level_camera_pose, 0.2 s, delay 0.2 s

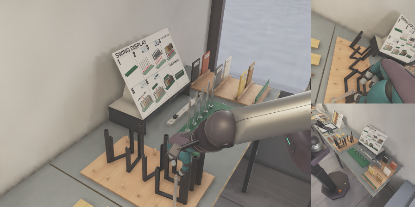R 68 560 575, -2 100 4, -53 -4 85, 12, tips 15 27 124, 15 66 125, 7 43 75, -10 40 66, -22 39 60. Base. Camera 773, 1 53 85, 100 -1 0
R517640394498600504447496585012t500500500i500500500m500500500r500500500l500500500 B500500500

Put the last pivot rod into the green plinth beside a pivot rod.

R516651394498600504447496585013r501500500
